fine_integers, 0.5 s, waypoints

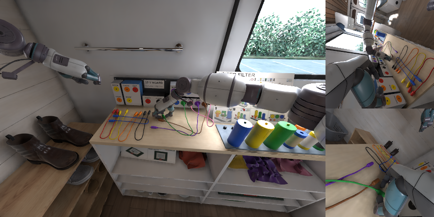R 804 -1 0, 21 4 -98, -17 99 1, 14, tips 24 34 133, 26 82 134, 8 54 93. L 756 335 254, 65 -6 -76, 9 100 0, 14, tips 24 -34 133, 26 -83 135, 8 -54 93. Base. Head 0 35. Camera 263 0 455, 81 0 -58, 0 -100 0
80381,-139,37,-2441,29209,364,1373,2386,3392,13337,2583,8190,13425,828,5421,9316,75567,33518,25397,1039,24350,-439,1407,2421,-3402,13339,2558,-8266,13545,809,-5431,9309,0,0,0,-17,6194

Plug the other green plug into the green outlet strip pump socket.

80107,-266,-619,-2485,29577,223,852,2361,3800,13313,2590,7867,13501,820,5472,9327,75605,33466,25377,1043,24355,-446,1423,2401,-3394,13337,2566,-8283,13520,804,-5481,9260,-10,-2,-1,-13,6196
